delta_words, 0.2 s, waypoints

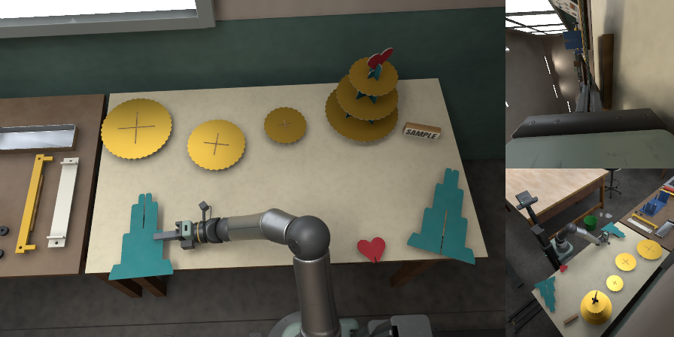R -331 1261 392, -99 14 -6, 14 99 1, 2. Base. Camera 1314, -3 90 44, 100 3 0

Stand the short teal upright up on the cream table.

R up 15 tipright 1 close 2 B500500500
